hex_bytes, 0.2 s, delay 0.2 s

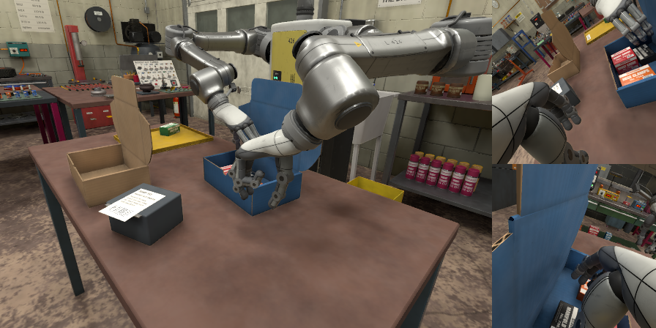R 10 277 802, 28 95 11, 57 -7 -82, 82, tips 11 1 133, 25 100 135, 7 100 135, -12 100 132. L 29 250 459, -7 100 5, 84 9 -53, 40, tips 14 -23 134, 26 -78 135, 6 -79 135, -11 -43 71. Base. Camera 383, 0 38 93, 100 -1 0

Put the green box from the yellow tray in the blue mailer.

8038067F880080080034C8008008008008008008008008008008008008008008008008008009EE800800800800800800800800800800800800800800800
